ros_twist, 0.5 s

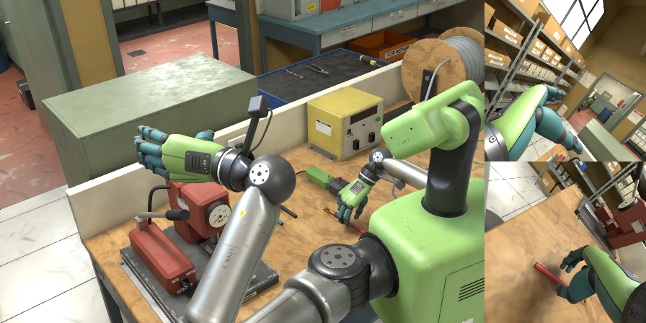R 575 -151 34, 16 4 -99, -23 97 0, 31, tips 15 24 124, 24 70 125, 6 69 125, -10 40 66, -22 39 60. L 230 439 666, 98 -8 -18, -12 -97 -23, 96, tips 15 12 123, 21 -106 124, 4 -106 125, -13 -107 122, -28 -104 102. Camera -529 590 1055, 81 -28 -51, -37 -92 -8

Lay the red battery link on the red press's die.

right_twist: {linear: {x: 0.008, y: -0.005, z: -0.021}, angular: {x: -0.01, y: 0.02, z: 0.00}}
right_gripper: {position: 0.031}
right_thumb: {thumb_x: 0.000, thumb_y: 0.000, thumb_z: 0.000}
right_index: {index_x: 0.000, index_y: 0.000, index_z: 0.000}
right_middle: {middle_x: 0.000, middle_y: 0.000, middle_z: 0.000}
right_ring: {ring_x: 0.000, ring_y: 0.000, ring_z: 0.000}
right_little: {little_x: 0.000, little_y: 0.000, little_z: 0.000}
left_twist: {linear: {x: 0.000, y: 0.000, z: 0.000}, angular: {x: 0.00, y: 0.00, z: 0.00}}
left_gripper: {position: 0.096}
left_thumb: {thumb_x: 0.000, thumb_y: 0.000, thumb_z: 0.000}
left_index: {index_x: 0.000, index_y: 0.000, index_z: 0.000}
left_middle: {middle_x: 0.000, middle_y: 0.000, middle_z: 0.000}
left_ring: {ring_x: 0.000, ring_y: 0.000, ring_z: 0.000}
left_little: {little_x: 0.000, little_y: 0.000, little_z: 0.000}
